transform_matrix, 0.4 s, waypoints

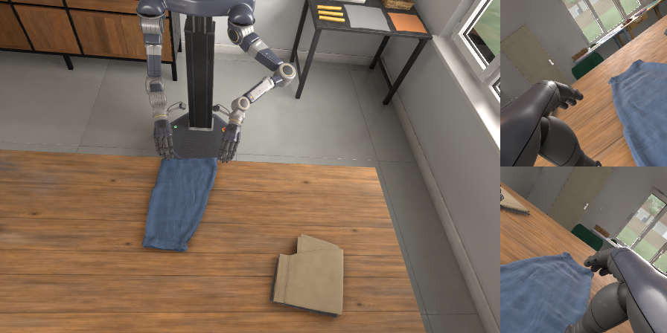R 658 -77 906, 48 17 -86, 85 15 50, 96, tips 15 -12 123, 21 106 124, 4 106 125, -13 106 121, -28 105 102. L 659 151 907, 48 -17 -86, -85 15 -50, 96, tips 15 12 123, 21 -106 124, 4 -106 125, -12 -107 121, -28 -104 102. Base. Camera 1535 120 2044, -58 11 -81, 2 99 12
right matrix: -0.214 0.853 0.476 0.658 0.974 0.148 0.172 -0.077 0.076 0.500 -0.863 0.906; gripper: 0.096; thumb: 0.015 -0.012 0.123; index: 0.021 0.106 0.124; middle: 0.004 0.106 0.125; ring: -0.013 0.106 0.121; little: -0.028 0.105 0.102
left matrix: -0.219 -0.852 0.476 0.659 -0.973 0.153 -0.173 0.151 0.074 -0.501 -0.862 0.907; gripper: 0.096; thumb: 0.015 0.012 0.123; index: 0.021 -0.106 0.124; middle: 0.004 -0.106 0.125; ring: -0.012 -0.107 0.121; little: -0.028 -0.104 0.102
base: 0.000 0.000 0.000

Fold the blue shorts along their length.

right matrix: -0.208 0.668 0.714 0.590 0.978 0.140 0.154 -0.087 0.003 0.731 -0.683 0.852; index: 0.021 0.106 0.125; little: -0.028 0.104 0.102
left matrix: -0.205 -0.663 0.720 0.590 -0.979 0.135 -0.154 0.095 0.005 -0.736 -0.677 0.852; little: -0.028 -0.105 0.102
